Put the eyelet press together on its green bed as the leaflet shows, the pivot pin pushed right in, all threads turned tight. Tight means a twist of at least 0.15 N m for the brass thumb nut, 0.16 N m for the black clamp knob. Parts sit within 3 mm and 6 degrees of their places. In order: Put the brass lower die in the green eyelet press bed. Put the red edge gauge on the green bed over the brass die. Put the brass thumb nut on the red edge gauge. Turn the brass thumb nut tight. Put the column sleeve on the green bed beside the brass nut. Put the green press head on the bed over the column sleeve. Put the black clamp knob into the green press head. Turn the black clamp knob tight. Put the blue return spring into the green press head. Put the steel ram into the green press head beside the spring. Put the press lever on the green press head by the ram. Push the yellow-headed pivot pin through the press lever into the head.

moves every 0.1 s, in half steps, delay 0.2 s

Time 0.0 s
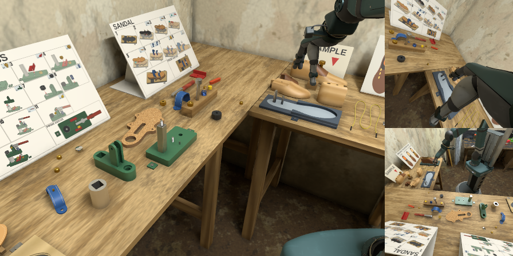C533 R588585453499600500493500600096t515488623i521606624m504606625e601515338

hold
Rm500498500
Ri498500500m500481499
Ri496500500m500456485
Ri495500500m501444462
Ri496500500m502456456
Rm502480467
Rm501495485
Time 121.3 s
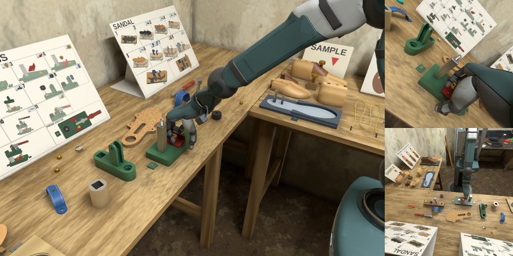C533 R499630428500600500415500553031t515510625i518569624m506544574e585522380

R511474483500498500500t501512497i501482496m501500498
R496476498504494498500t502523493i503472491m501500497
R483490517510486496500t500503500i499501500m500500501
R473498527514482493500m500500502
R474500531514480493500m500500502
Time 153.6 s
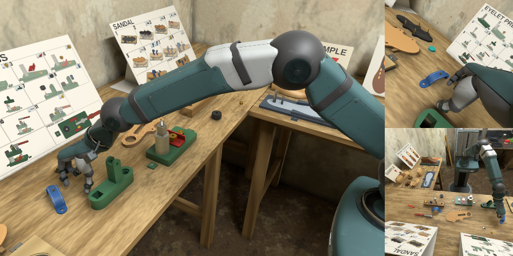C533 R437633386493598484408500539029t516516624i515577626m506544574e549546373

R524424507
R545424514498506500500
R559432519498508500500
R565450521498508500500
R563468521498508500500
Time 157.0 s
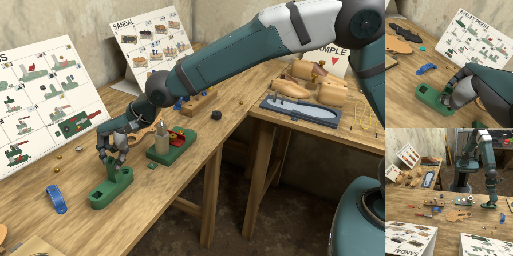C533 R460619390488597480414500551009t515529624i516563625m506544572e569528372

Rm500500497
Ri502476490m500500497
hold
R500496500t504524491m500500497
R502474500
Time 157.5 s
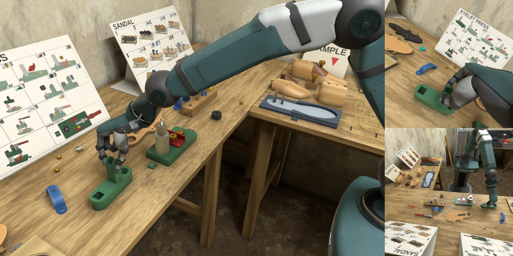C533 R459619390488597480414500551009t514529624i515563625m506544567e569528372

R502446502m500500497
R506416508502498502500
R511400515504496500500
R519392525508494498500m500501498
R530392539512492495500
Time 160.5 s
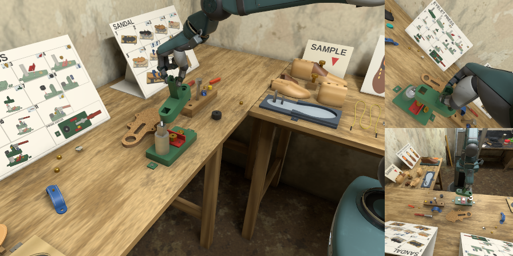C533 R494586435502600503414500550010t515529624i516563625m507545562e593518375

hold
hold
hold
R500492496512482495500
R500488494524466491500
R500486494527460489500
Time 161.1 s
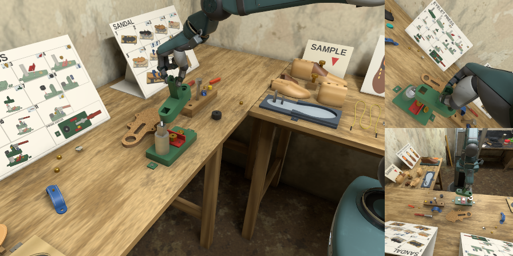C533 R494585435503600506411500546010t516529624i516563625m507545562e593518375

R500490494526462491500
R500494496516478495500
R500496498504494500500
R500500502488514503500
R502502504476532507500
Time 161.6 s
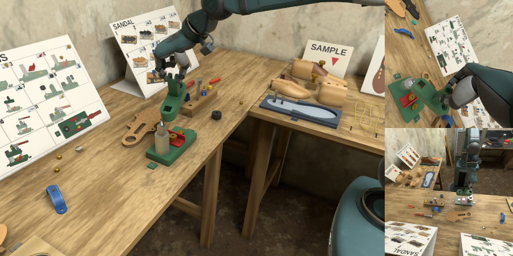C533 R494584435505597525403500523010t517529624i516563625m507545562e595517373

R502506506473540511500
R502506506475540511500
R502504504484524507500
hold
R500498502500502502500
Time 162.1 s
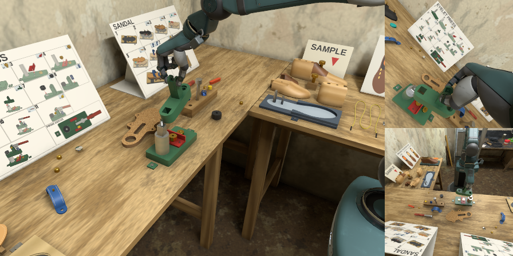C533 R494586435502600503413500550010t515529624i516563625m507545562e593518375

R500496502
R500496500500500500500
hold
hold
hold
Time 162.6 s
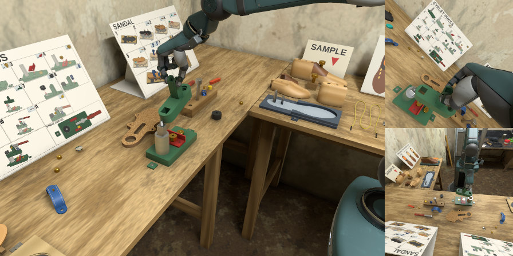C533 R494586435502600503414500551010t515529624i516563625m507545562e593518375

hold
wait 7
R500492498512482495500
R500488494523464489500
R500488492527460489500
R500490494526464491500
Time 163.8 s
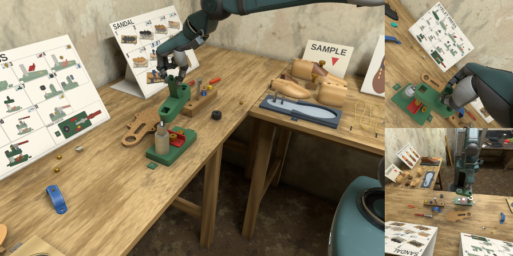C533 R494585435505599512408500539010t516529624i516563625m507545562e594518375

R500494496516478495500
R500496498504494500500t501524492
R500500502490514502500
R502502506476532507500
R502506506472540509500
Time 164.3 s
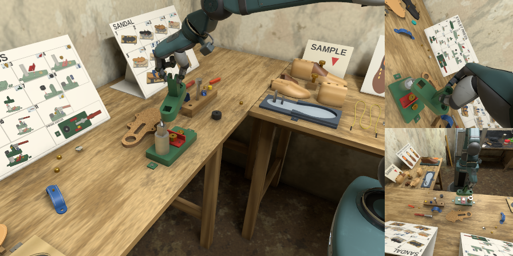C533 R494584435506598521404500527010t516529624i516563625m507545562e594517374

R502506506475540511500
R502502506484526509500
hold
hold
hold
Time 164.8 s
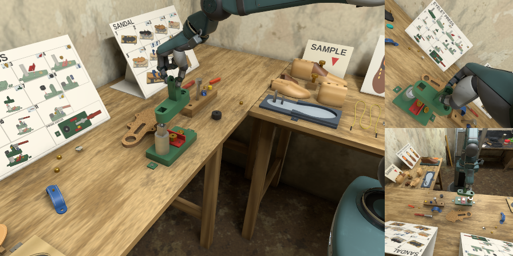C533 R494586435501600503414500551010t516529624i516563625m507545562e593518375

hold
hold
R502496500
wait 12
R500498498500498500500
R498500494
R498502492502496500500
R498502492
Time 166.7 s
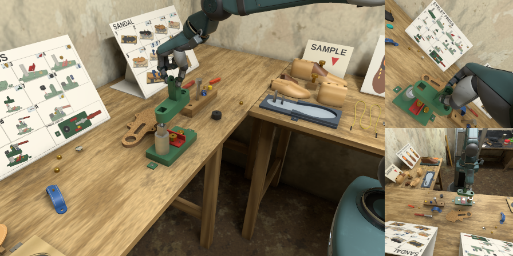C533 R494586435501600503414500550010t516529624i516563625m507545562e593518375

R498504496
R500508498
R500510500
R500510500
R502510502
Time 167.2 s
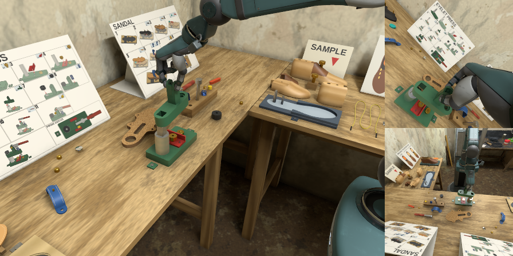C533 R493588434501600504413499549010t516529624i516563625m507545562e593518375

R504512504
R506514510500502500500
R509516512
R506510508500502500500t501524491
hold
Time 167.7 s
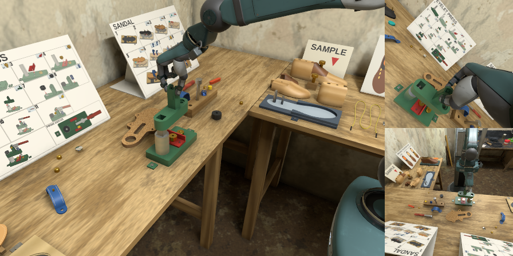C533 R494593435501600504413499550010t516529624i516563625m507545562e592518376

hold
hold
R502512502
R502526502
R502528502
R500518500
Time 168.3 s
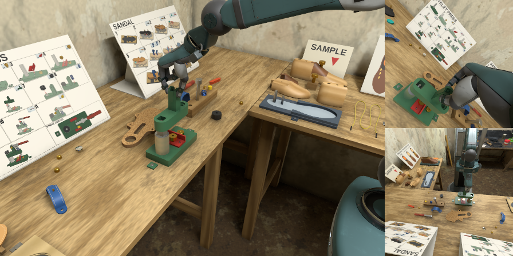C533 R494595435501600504414499550010t515529624i516563625m507545562e592519376

R502508500
hold
hold
hold
R500504500t501512496i502488496
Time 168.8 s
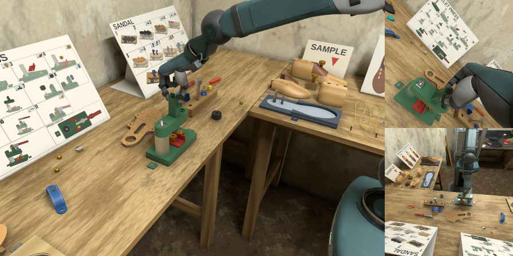C533 R494599436501600504414499550010t515529624i516563625m507545562e591519376

Rt501500500i500499500
Rt500498500i500502500
Rt500496500i500504500
Rt500492500i500508500m500500502
Ri500509500m500499507
Ri500506500m500498508
Rt501499501i500502500m500499508
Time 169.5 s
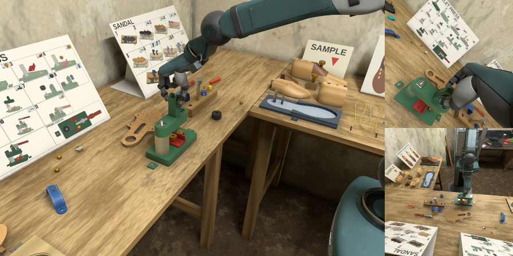C533 R494599435501600504413499550019t515523624i515570625m507545563e591519377

Rm500500505
Rm500501504
hold
hold
R504476502t500492500i500508500
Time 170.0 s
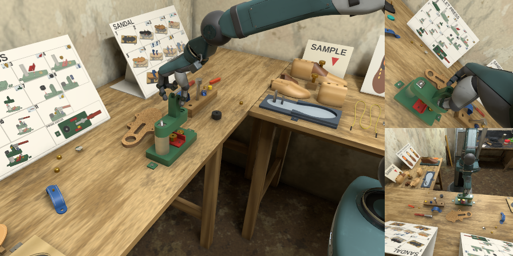C533 R494599435501600504413499550023t515520625i515573625m507544573e591519377

R508458510
R530478535504502498500
R549514562508504496500
R562542577508506496500
R566554581508508494500
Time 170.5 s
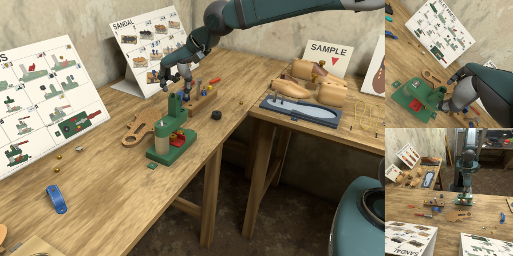C533 R499595440503600506414499551034t515513625i515581625m507544574e593518377

R566560583508508494500
R566564581508508496500
R564568577508508496500
R562568573508508496500
R553564565504508496500
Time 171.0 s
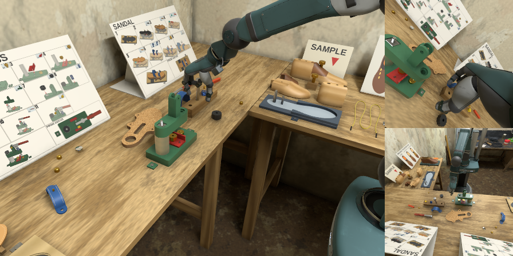C533 R516610461508599512418500557035t515513625i515581625m507544574e593520385

R545556556504508496500
R536546542502506498500
R528538531502506500500
R515520517
R506506506
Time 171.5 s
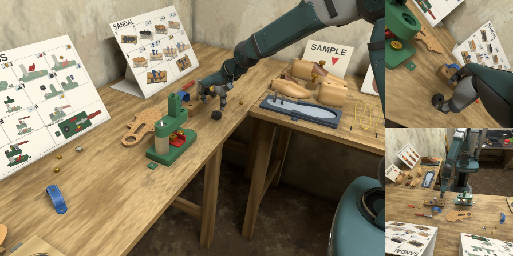C533 R528626476512598515422500563035t515513625i515581625m507544574e590525394

hold
hold
hold
R500500500
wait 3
R502520502t500505500i500495500
R504538506498502500500t500508499i500494500m500500499
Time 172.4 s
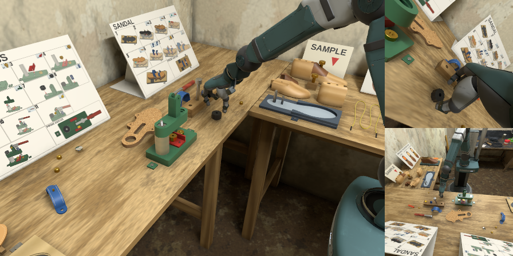C533 R529627477512598515423500564035t515513625i515581625m507544574e590525395

R504542506t500504500i500496500m500499500
R504534504t500510499i500492499m500500499
R504518502t500499500i499500500m500500501
R502506502500500500500i500501500
hold
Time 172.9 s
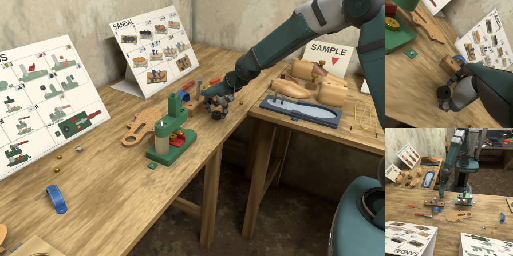C533 R530636478513598514424500565022t515521624i515574625m507544574e588528399

hold
Rt500505500i500495500
Rt500505500i500495500
hold
Rt500504500i500495500
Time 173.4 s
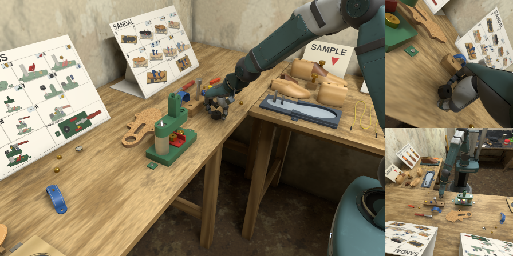C533 R530636478513598514424500565022t515521624i515573625m507544575e588528399

Rt500504500
Rt500499500i500499500
Rt500506499i501494499m500500499
Rt501514497i502486497m500500497
Rt501520495i502481495
Rm500500497
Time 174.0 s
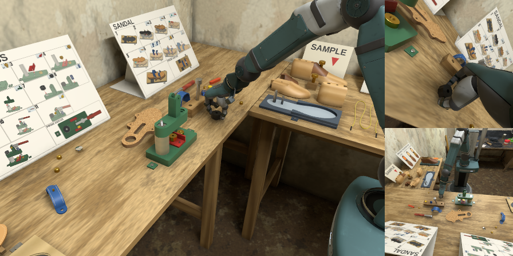C533 R530636478513598514424500565019t515523624i515570625m507544574e588528399

Rt501520494i502481494m500500497
Rm500500497
Rt502520495m500500497
R500496500m500500497
R498472498
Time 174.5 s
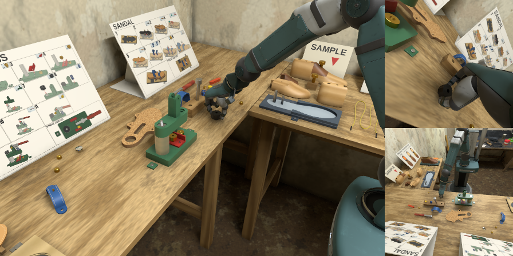C533 R530636478513598514424500565016t515525624i515569625m507544569e588528399

R498444498m500500497
R496418494500498500500
R491400488m500500497
R485388481500496500500
R479386471500492500500
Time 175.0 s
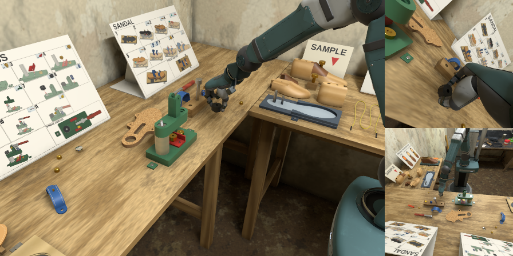C533 R529622477512598515423500564017t515525624i515569625m507544565e592523392

R468390460500490500500m500501499
R459398446500488500500
R449410432500484500500
R440426423500480500500
R434444415498478500500
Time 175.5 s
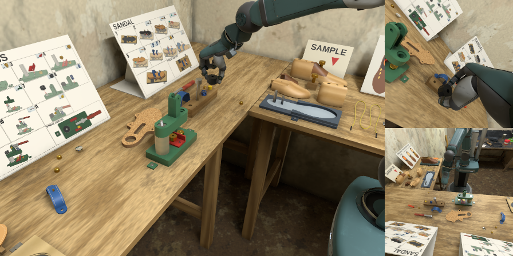C533 R521593467511598516418500557017t515525624i515569625m507545563e598518380

R427464408498476500500
R423486400498476500500
R423506400500476500500
R427530406500476500500
R433552411500478500500
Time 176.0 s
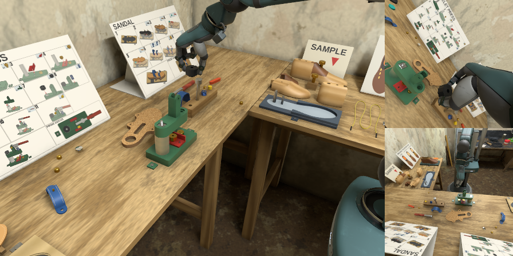C533 R503583443508598518408500538017t515525624i515569625m507545563e597517374

R446566427498484500500t500520495
R459570444498488500500
R472562463500492502500
R483552477500496502500
R493530488
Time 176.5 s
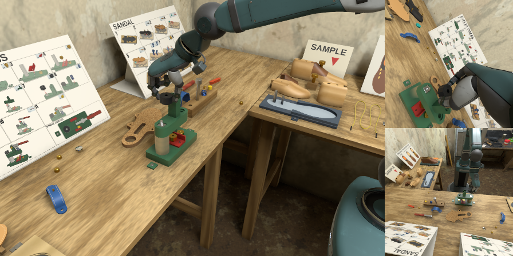C533 R489597425505598518403501522017t515525624i515569625m507545563e590519374

hold
hold
hold
hold
hold
hold
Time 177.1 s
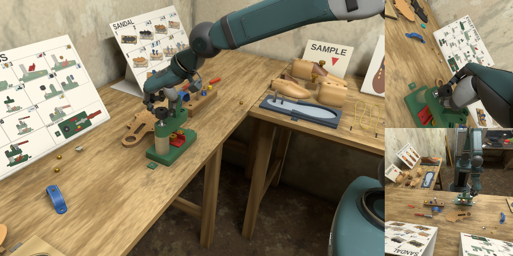C533 R487602423504598518402500521017t514525624i515569625m507545563e588519374

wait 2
R500504500
R498510502
R498512502
R500512502
R500512500
R500512500
R500512500
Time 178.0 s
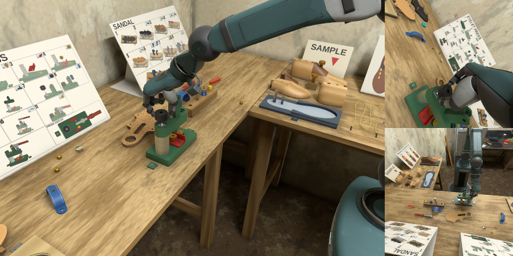C533 R487605424504598518402500522017t514525624i515569625m507545563e587520375

R500510500
hold
hold
R500504502496508502500
R500504504490516504500
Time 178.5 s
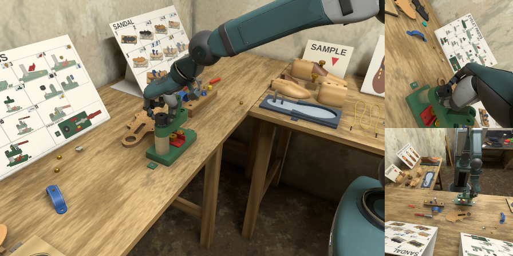C533 R487607423504598518402500521017t514525624i515569625m507545563e587520375

R500504504486518505500
R500504504486520503500t503520495
R502504506486520505500
R502504506486520505500
R502504504486520505500
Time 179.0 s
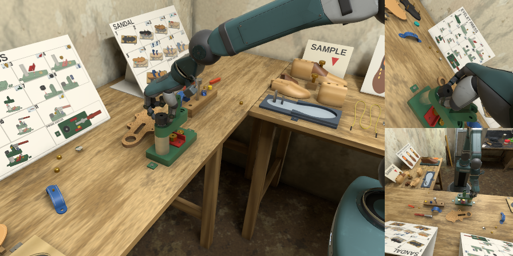C533 R487607423503600508406500535017t514524624i515569625m507545563e587520376

R500506504488518505500
R500506502492512502500
hold
hold
Rt502515496i502486497
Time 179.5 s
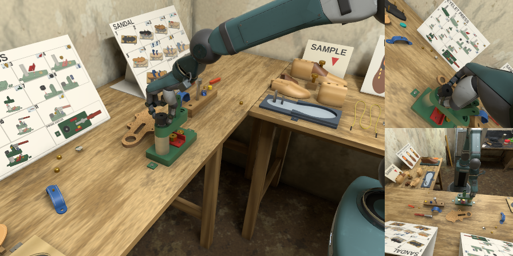C533 R487607424500600499412500548017t514524624i515568625m507545563e587520376

Rt501505499i501495499
Rt500499500i500501500
Rt500497500i500503500
Rt500495500i500505500
Rt500493500i500508500m500499505
Rt501494500i500505500m500498507
Rt501497500m500498508
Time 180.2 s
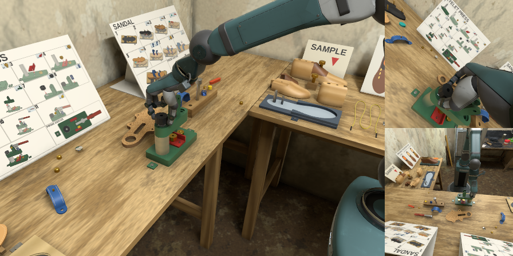C533 R487608424500600499412500548025t514519624i515574625m507545564e586520376

Rm499500506
Rm499501504
hold
Rt500501500m500500502
hold
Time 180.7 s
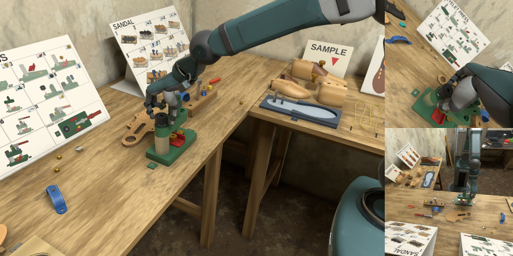C533 R487608424500600499412500548029t515516624i515577625m506544574e586520376

R502498500t500494500i500506500
R506496498502498500500t500493500i500507500
R510492498504496500500
R516494497i500503500
R522498499500500498500
R530500502500502498500t500499500
R534500502500504500500
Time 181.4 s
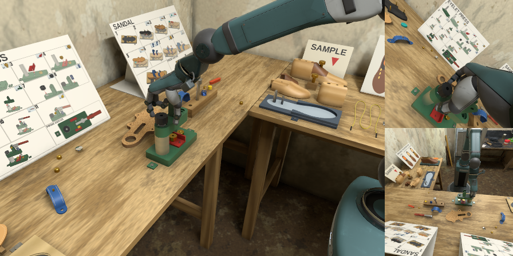C533 R490606423500600500412500547038t515510624i515584625m506543574e589519375

R534500496
R532500490
R525500481i502492501
R517500471500496498500i503490501
R504500466500494498500i504489501
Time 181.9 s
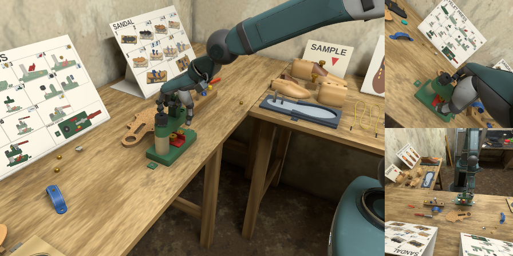C533 R498606423500600500413500549043t515509624i512591624m506543574e596517372

R488502461500492500500i505488501
R474502463502490500500
R467504478500490498500i503503501
R466504496500494498500i502508501
R466504508i501512501
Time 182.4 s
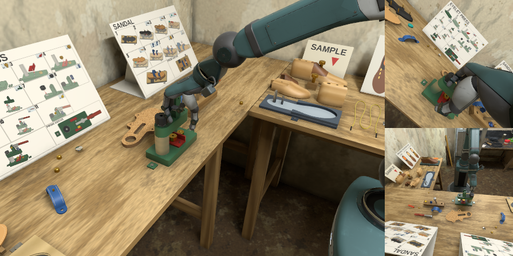C533 R498606416500600500411499545033t515509624i516572625m506543574e596517370

R471504517500502500500i500517501
R481504529i499520500
R496504536500506500500i498517499
R510502536498508500500i496510499
R519500527498508500500
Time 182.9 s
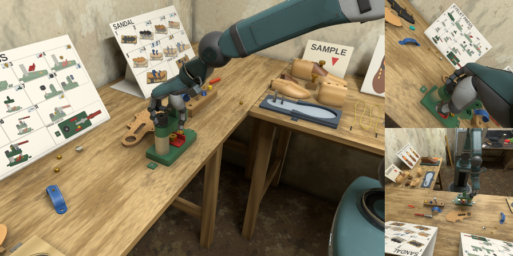C533 R491606419500600501410500544041t515509624i520587626m506543574e591518373

R525500515i497499500
R526500503500502500500i498493500
R528500495i498490500
R523500483i499488501
R517500473500496500500i501486501
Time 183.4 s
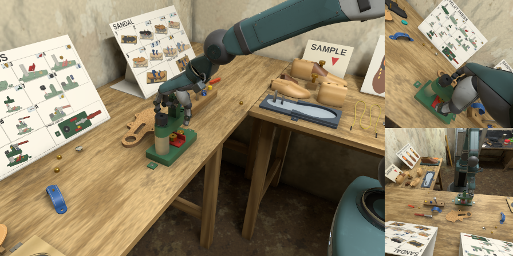C533 R496607423500600500413500549045t515509624i514594624m506543574e594517373

R504500468500494498500i504486501
R490500460500490498500i504485501
R474502461502490500500i504493500
R467504476500490500500i503502501
R466504492500494498500i502507501
